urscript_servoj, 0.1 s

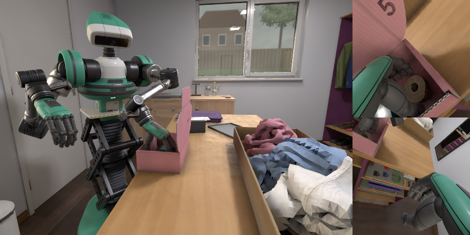R joints 14 32 19 120 49 -95 -14, 460 -341 937, 3 -1 -100, 93 35 2, 36, tips 14 21 124, 21 72 125, 4 73 125, -12 73 122, -27 75 109. L joints 90 0 -105 70 51 -82 106, 568 -58 834, 1 1 -100, -89 -46 -1, 72, tips 15 -3 124, 21 -90 125, 4 -91 126, -12 -90 122, -27 -91 109. Torso joints 245. Base. Camera 1120 -455 1131, -73 65 -21, 66 75 -1
servoj([0.2522, 0.5528, 0.3287, 2.1011, 0.8469, -1.6662, -0.2487]) # right
rq_move(159) # right
set_thumb([0.014, 0.021, 0.124]) # right
set_index([0.021, 0.072, 0.125]) # right
set_middle([0.004, 0.073, 0.125]) # right
set_ring([-0.012, 0.073, 0.122]) # right
set_little([-0.027, 0.075, 0.109]) # right
servoj([1.5697, 0.0005, -1.8258, 1.2144, 0.8819, -1.4358, 1.8468]) # left
rq_move(64) # left
set_thumb([0.015, -0.003, 0.124]) # left
set_index([0.021, -0.090, 0.125]) # left
set_middle([0.004, -0.091, 0.126]) # left
set_ring([-0.012, -0.090, 0.122]) # left
set_little([-0.027, -0.091, 0.109]) # left
set_torso([0.245])
set_base([0.000, 0.000, 0.0000])

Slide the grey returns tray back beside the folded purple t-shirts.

set_index([0.021, 0.073, 0.125]) # right
servoj([1.6159, 0.0226, -1.7822, 1.2668, 0.9080, -1.4921, 1.8273]) # left
set_index([0.020, -0.090, 0.125]) # left
set_little([-0.027, -0.093, 0.109]) # left
set_base([0.000, 0.000, -0.0001])
